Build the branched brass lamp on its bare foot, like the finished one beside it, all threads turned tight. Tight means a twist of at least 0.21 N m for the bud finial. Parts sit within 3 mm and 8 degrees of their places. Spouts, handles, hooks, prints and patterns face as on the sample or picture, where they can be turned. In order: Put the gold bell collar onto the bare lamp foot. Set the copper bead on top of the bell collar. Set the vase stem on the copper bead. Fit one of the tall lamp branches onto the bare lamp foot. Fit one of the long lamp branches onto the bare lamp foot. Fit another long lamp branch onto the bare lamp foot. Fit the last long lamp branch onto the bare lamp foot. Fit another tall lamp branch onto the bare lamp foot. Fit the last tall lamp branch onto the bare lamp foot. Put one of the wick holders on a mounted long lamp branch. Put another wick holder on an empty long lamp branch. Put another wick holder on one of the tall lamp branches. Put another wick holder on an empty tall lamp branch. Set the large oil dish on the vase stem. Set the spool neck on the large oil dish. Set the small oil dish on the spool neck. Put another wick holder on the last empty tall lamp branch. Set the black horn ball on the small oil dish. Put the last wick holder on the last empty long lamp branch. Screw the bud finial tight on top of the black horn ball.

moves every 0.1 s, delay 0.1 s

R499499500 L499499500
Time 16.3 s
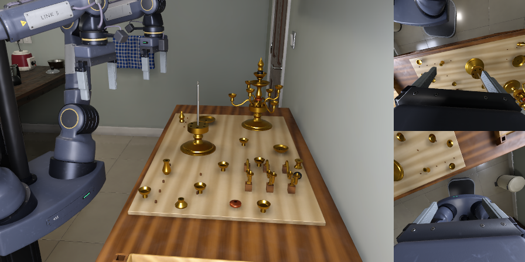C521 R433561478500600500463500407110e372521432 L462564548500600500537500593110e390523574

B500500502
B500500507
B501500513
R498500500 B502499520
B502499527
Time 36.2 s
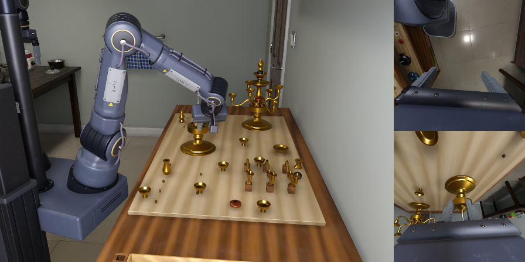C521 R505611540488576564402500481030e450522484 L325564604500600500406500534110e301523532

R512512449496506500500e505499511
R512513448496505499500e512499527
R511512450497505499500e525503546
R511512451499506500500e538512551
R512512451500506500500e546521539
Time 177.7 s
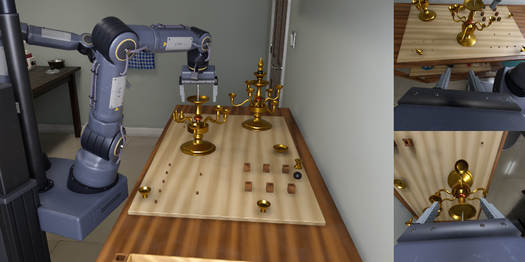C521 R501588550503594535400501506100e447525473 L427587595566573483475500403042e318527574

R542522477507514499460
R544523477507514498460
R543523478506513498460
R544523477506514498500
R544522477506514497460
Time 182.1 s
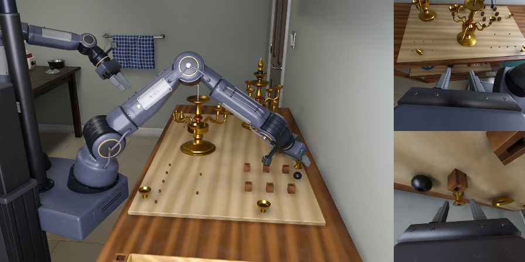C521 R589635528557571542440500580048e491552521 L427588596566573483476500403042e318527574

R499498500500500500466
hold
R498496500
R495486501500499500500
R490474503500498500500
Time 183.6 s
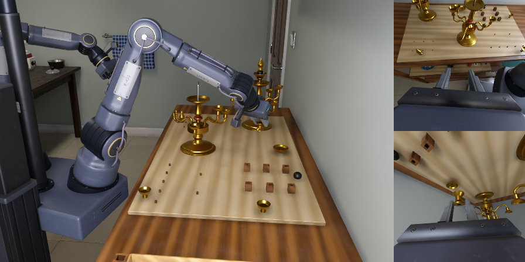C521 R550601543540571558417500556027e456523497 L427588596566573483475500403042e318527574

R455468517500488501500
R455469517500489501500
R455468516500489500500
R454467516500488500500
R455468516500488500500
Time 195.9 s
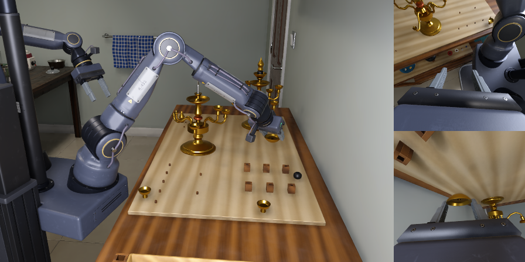C521 R566618545541570558418500557056e477536516 L408590568548582468444500417060e309523558

R464472474500492501500
R461470481500492501500
R459469489500492500500
R457467495500492500500
R456466498500492500500
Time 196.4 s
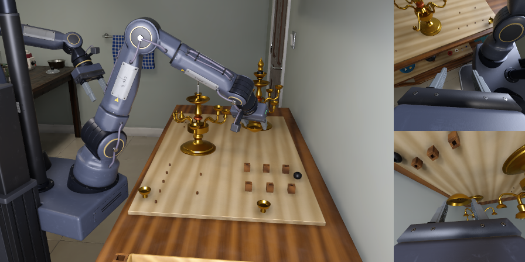C521 R546603535532570563411500545056e460525499 L408590568548582468444500417060e309523558

R456465499500491500500
R457467501500492500500
R458468505500492500500
R460469514500492500500
R462471522500492501500 L499500500
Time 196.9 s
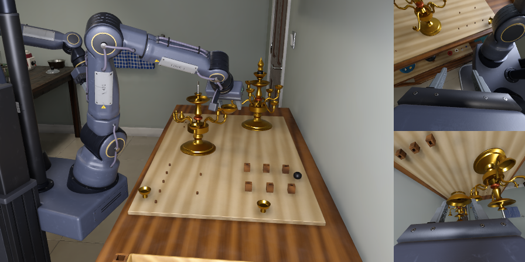C521 R524585536523570567405501532056e440522475 L408590568548582468444500417060e309523558

R464473529500492500500
R465474532500492500500
R466475531500492500500
R469476528501492500500
R474480523501493500500
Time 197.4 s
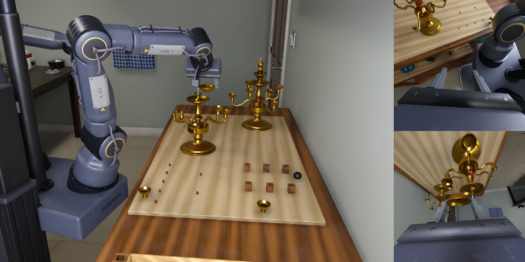C521 R505571551513571569402501518056e432524468 L408590568548582468444500417060e309523559

R480486517500494500500
R488491510500496500500
R494496504500497500500
R498498501
hold
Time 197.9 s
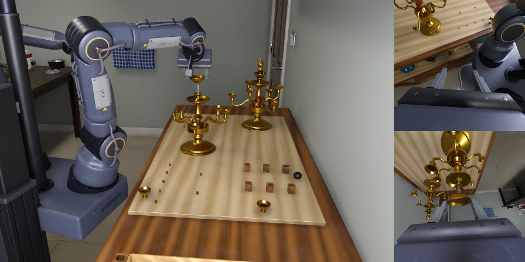C521 R498566558507571570400501509056e432524468 L408590568548582468444500417060e309523558

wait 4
R500500498
hold
R499500499
hold
hold
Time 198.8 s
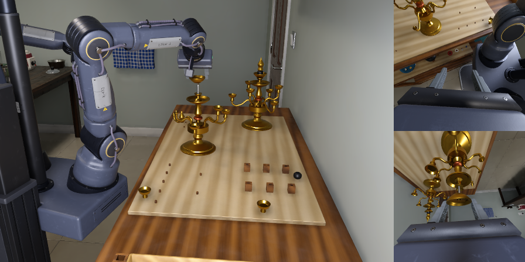C521 R498567558507571570400500509056e433524468 L408590568548582468444500417060e309523558

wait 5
R500499508
R501499517
R501499521
R501499520501500500500
R500500516
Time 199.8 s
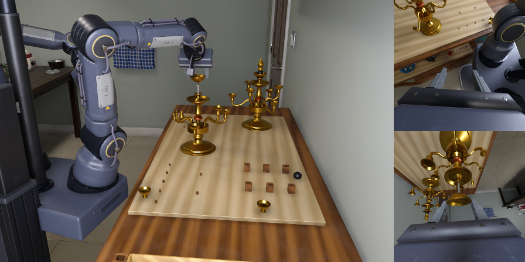C521 R498567564507571570400500509056e436523471 L408590568548582468444500417060e309523558

R499501511
R499502506
R499504502
R499508500
R499513499
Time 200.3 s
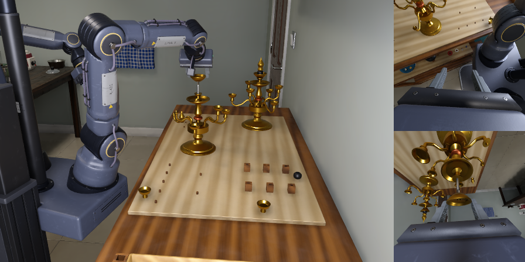C521 R499568570507570571400500509056e438522474 L408590568548582468444500417060e309523558

R499518499
R499520499
R499518499
R499512499
R499506499
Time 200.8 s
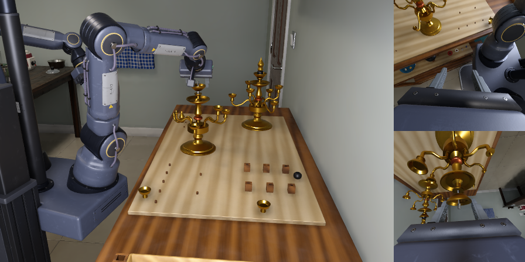C521 R499578570506570571400500509056e439522474 L408590568548582468444500417060e309523558

hold
R499500499
hold
hold
R499500499500500500514
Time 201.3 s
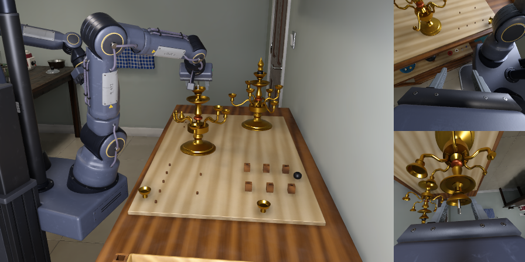C521 R499580570507570571400500509056e440522475 L408590568548582468444500417060e309523558

hold
hold
hold
hold
hold
R498495493499499500500
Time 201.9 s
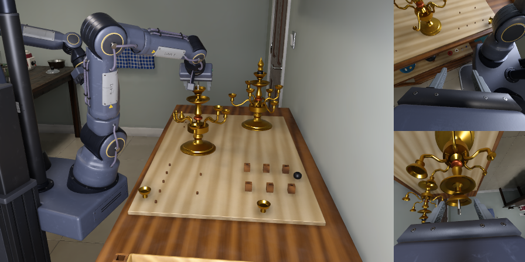C521 R498580569507570571400500509070e439522475 L408590568548582468444500417060e309523558

R495489480499498500500
R491493467499494500500
R486507459498488500500
R482519457497484500490
R480525455496482500500e493506485
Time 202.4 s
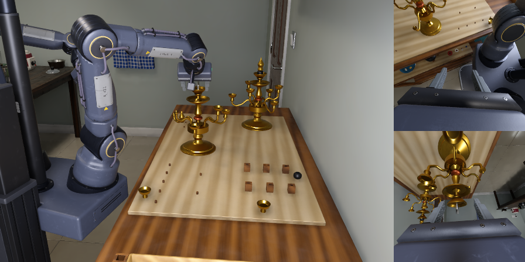C521 R495579557500572570400500499070e434524469 L408590568548582468444500417060e309523559

R480527454496482500500
R479528452496481499500
R479527452495481499500
R480527452495481499500
R481527453496482499500
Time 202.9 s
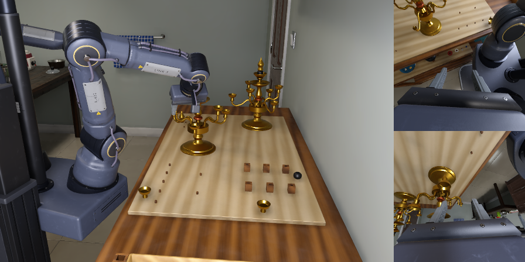C521 R485593532479576561406501466060e430526462 L408590568548582468444500417060e309523558

R480528451496481498500e497504491
R480527451496481498500e497505490
R480528451496481498500e497505492
R481528451496481497500e497505492
R482527452496481497500e497505491
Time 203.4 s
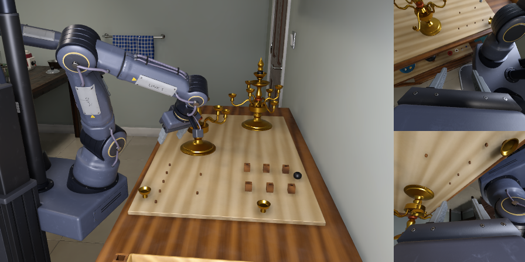C521 R475608506463580546423501437060e428529458 L408590568548582468444500417060e309523558

R482527451496481497500e497506490
R483526452496481497500e496507489
R485523458497482496500
R488519465497483496500
R492513475497487497500
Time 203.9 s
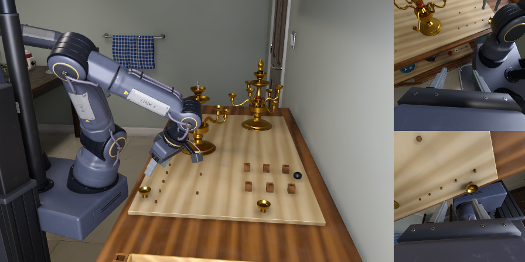C521 R466622482455585528448501414060e426533452 L408590568548582468444500417060e309523558

R495507486498492498500
R498503495499496499500
hold
hold
hold
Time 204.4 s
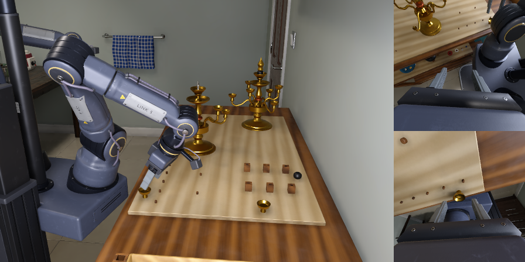C521 R463626474454587520461500408060e425534450 L408590568548582468444500417060e309523558

hold
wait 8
R494510503
R490519505
R490520505
R492515503500500500500e504503495
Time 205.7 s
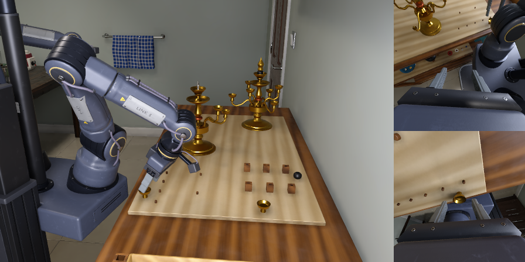C521 R461630476454587520461500408060e426534450 L408590568548582468444500417060e309523558

R495509502
R497504501
hold
hold
R500499500500500500460
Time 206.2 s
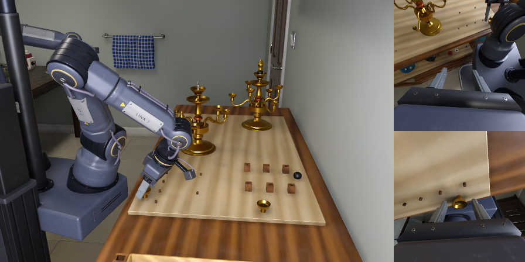C521 R459635477454586520461500408060e428535448 L408590568548582468444500417060e309523559

R500499500500500500460
R500500500500500500460
hold
R499499500500500500460
R499499500500500500461
R499497501
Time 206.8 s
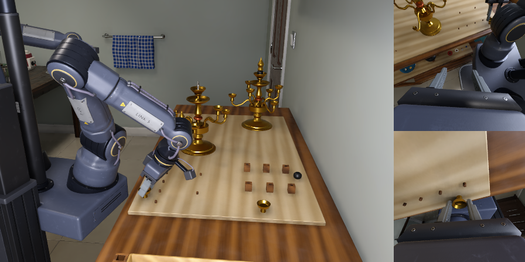C521 R459635477454586520461500408036e428535448 L408590568548582468444500417060e309523559

R500486502500501500500
R501474505500502500500
R502465513500505500500e480496507
R503460522501508500500e479497506
R504458527501510500500e482497507
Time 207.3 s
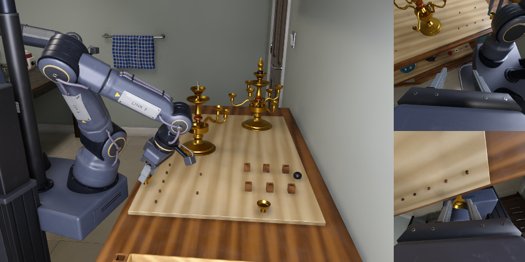C521 R460623481455587522456500410036e421533451 L408590568548582468444500417060e309523559

R505457529501511500500e485497507
R505457530501511500500e488498506
R505457531502511500500
R506459532502512500500
R506462534501512500500
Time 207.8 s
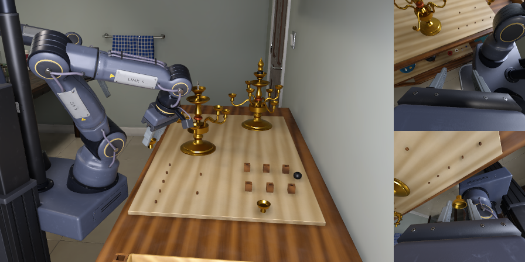C521 R463600496462587531439502421036e413531455 L408590568548582468444500417060e309523559

R507473540501511500500
R508486545502511500500
R510494550502512500500
R510498552501512500500
R510499552501512500500
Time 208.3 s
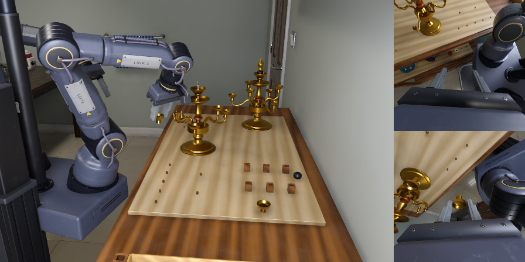C521 R467590520469587539424502435036e415527461 L408590568548582468444500417060e309523558

R511499553501512499500
R511500553501512499500
R510500552502511499500
R510499551502511499500
R509499547501512499500
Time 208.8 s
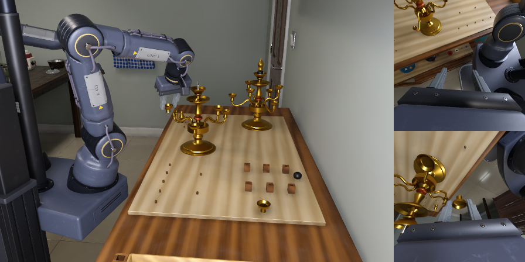C521 R472590548479587545412503452036e426523470 L408590568548582468444500417060e309523558

R508499538501511499500
R506499527501509499500
R504499515501507500500
R501499506501504500500
R500499502
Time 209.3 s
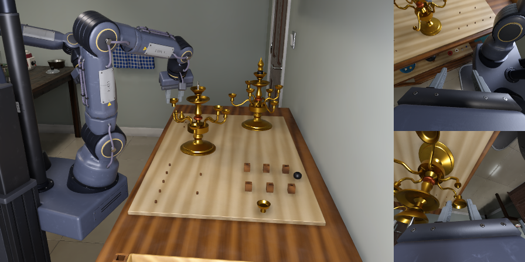C521 R476590563487586549406504468036e435521476 L408590568548582468444500417060e309523558

hold
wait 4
R499499498
hold
hold
hold
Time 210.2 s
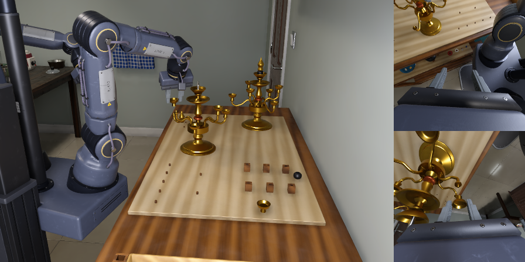C521 R476590563487586549405504468036e435521476 L408590568548582468444500417060e309523559

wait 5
R502500490
R504501482
R504501483
R503503488
R502504493
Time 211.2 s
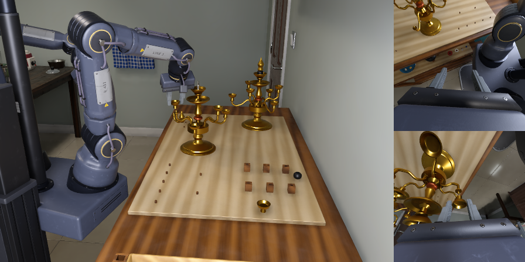C521 R478591558487586549405505468036e432521474 L408590568548582468444500417060e309523559

R501505497
R500506499
R499507500
R499504500
R499502500
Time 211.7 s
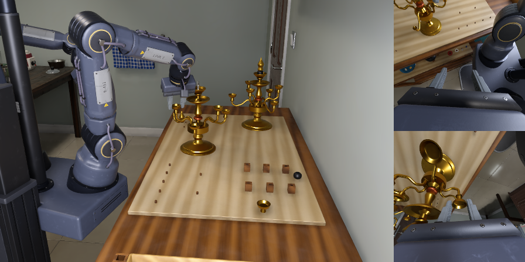C521 R478594557487586549405504468036e432521475 L408590568548582468444500417060e309523559

hold
hold
R500500499500500500514
hold
hold
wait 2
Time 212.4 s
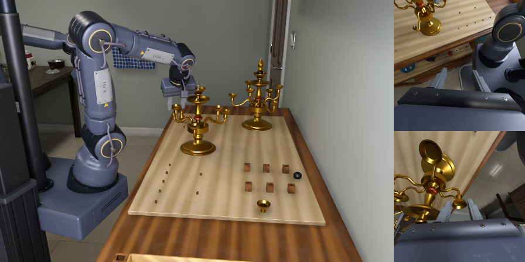C521 R478595557487586549405504468046e432521475 L408590568548582468444500417060e309523559

hold
R500498498
R505491491499500499500
R513485483498501499500
R526492478496503499500
R538505475494505499500
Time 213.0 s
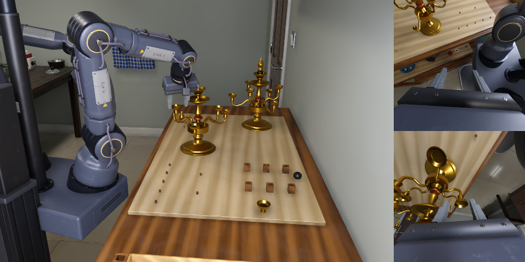C521 R481592553488587548405505468050e431521474 L408590568548582468444500417060e309523559

R545515475492506499500
R548519475492506498500
R548519475492506498500
R547518474492506498500
R546518474492506499500
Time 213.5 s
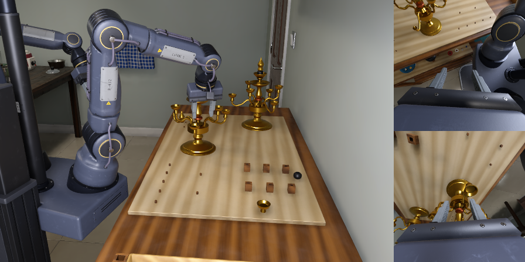C521 R505598540495593537403503478050e442520484 L408590568548582468444500417060e309523558

R546518475492505499500
R548519475493506499500
R548519475495506499500
R547518475497506499500
R547517475497506500500
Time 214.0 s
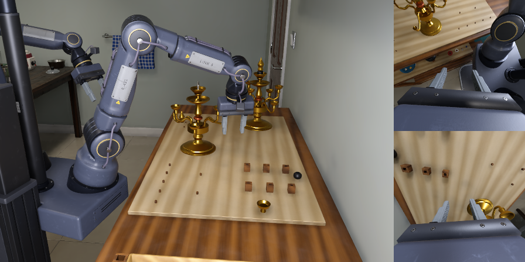C521 R531609527499597525401502488050e460524495 L408590568548582468444500417060e309523558

R547517476499506500500
R546517477500505500500
R547518476501505500500
R546517477501506499500
R546517477501506499500
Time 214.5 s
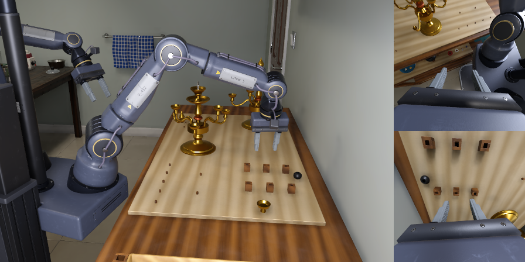C521 R557619514500597524400500497050e482538501 L408590568548582468444500417060e309523558

R543515479502505500500
R535513482502505500500
R527510486501505499500
R516504492501503499500
R508501496
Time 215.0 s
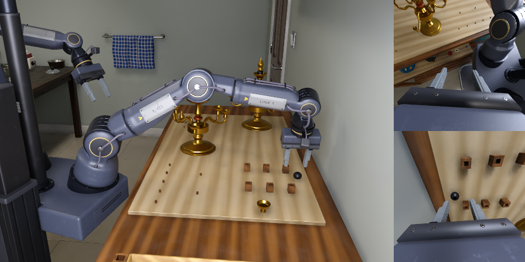C521 R578627504502597526400500508050e500561498 L408590568548582468444500417060e309523558

R502499499500501499500
hold
hold
R499498499500500500500
hold
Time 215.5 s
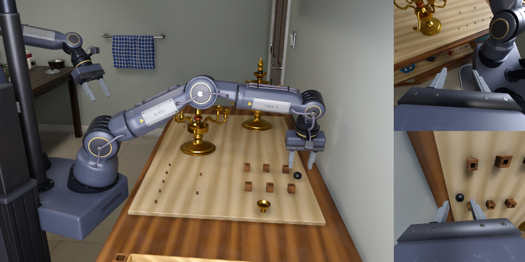C521 R580628503503597526400500509050e501564498 L408590568548582468444500417060e309523558

hold
hold
hold
hold
R498498500
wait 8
R499511503
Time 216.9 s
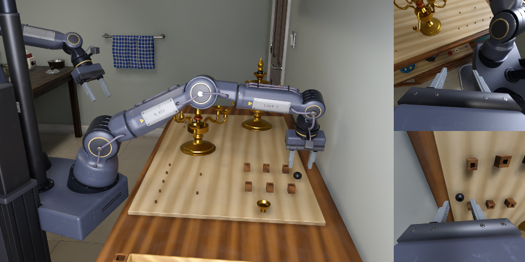C521 R580628503502597526400500509050e501564498 L408590568548582468444500417060e309523558

R499522507
R499524507
R499517505
R498510502
R499503501
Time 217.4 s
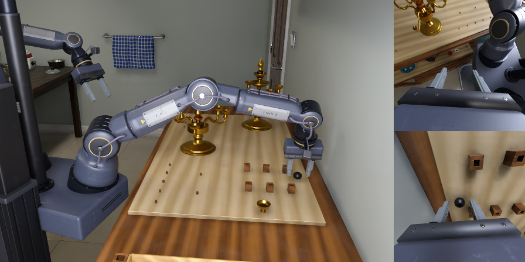C521 R580637506502597526400500509050e502566499 L408590568548582468444500417060e309523558

hold
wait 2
R498499499500500500460
R498499499500500500460
R499498499500500500460
hold
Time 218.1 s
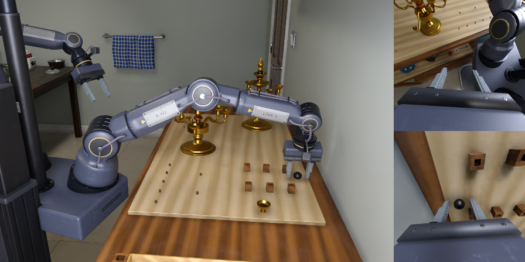C521 R580638506502597526400500509049e502566499 L408590568548582468444500417060e309523558

R499499499500500500465
hold
R497492501
R494480503500498500500
R486470509500494499500
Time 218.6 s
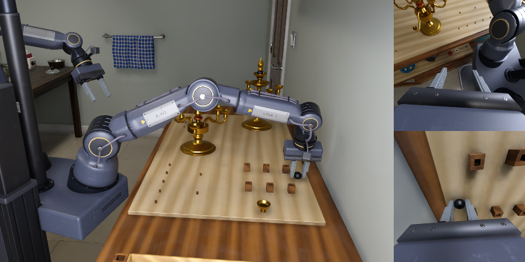C521 R580637507502597526400500509026e502566500 L408590568548582468444500417060e309523558

R475468518500490500500
R467467524500486500500
R463469527500484500500
R461468528500483501500
R461468528500483501500
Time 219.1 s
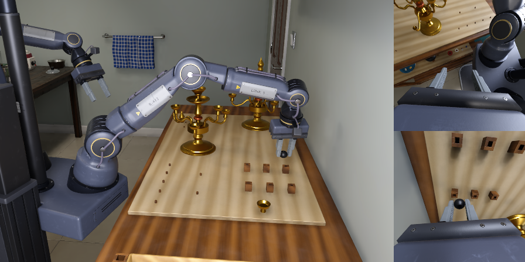C521 R567621517498597526401501489026e491548503 L408590568548582468444500417060e309523558

R462469528500484501500
R461468529500483500500
R461469528500483500500
R461469528500484501500
R461468528500483501500
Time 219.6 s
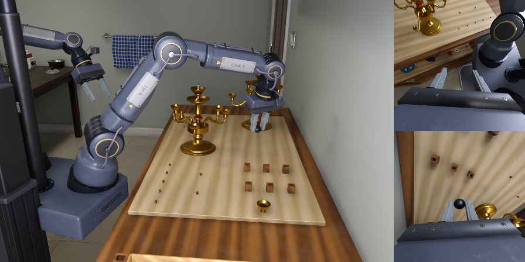C521 R547605532490597523409500459026e477534504 L408590568548582468444500417060e309523559

R460468528501483500500
R461468528501483500500
R462469527500484501500
R462469528500484501500
R462469527500484500500
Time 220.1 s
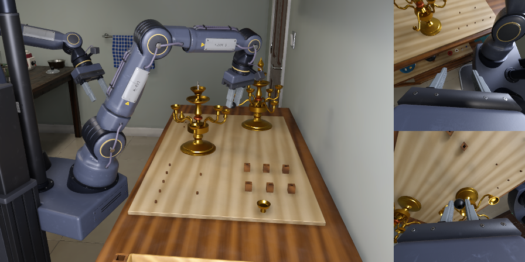C521 R526588547483597519426500433026e466527502 L408590568548582468444500417060e309523559

R462469527500483500500
R464470525500483500500
R468474522500484500500
R474480517500485501500
R482486511501488501500
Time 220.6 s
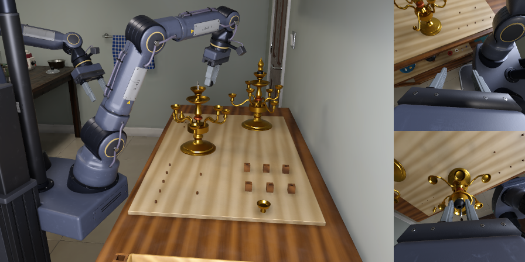C521 R507572561478597513450500414026e462525502 L408590568548582468444500417060e309523559

R491493506501493500500
R496497502
hold
R499499499
hold
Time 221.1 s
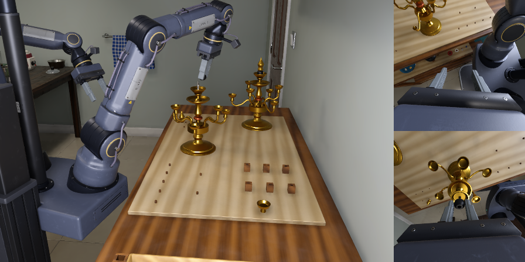C521 R502569565476597511460500408026e462525503 L408590568548582468444500417060e309523558

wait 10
R493500501
R488501503
R489501503
R492503502
R496505501
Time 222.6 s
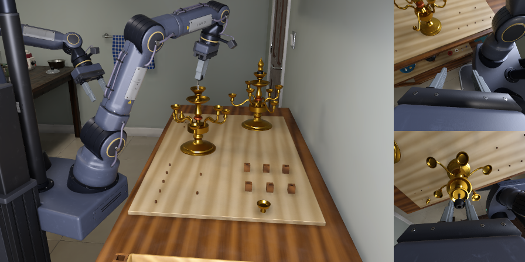C521 R499569566476597511460500408026e461525502 L408590568548582468444500417060e309523558

R498507500
R499511499
R499515499
R499515499
R499512499
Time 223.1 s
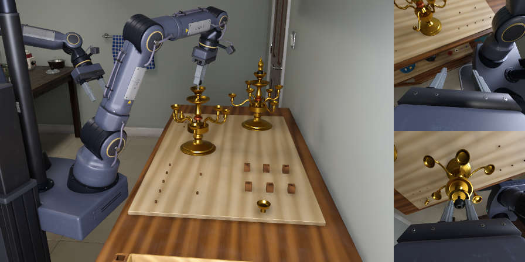C521 R498575566476597511460500408026e460524501 L408590568548582468444500417060e309523558

R500507499500500500500
hold
R499501499
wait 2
R499501499500500500510
R499501499500500500508
hold
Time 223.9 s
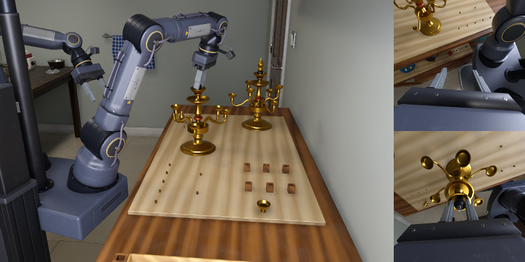C521 R498578566476597510460500408026e460524501 L408590568548582468444500417060e309523559

hold
hold
hold
R502496496500499500500
R507487491500497499500
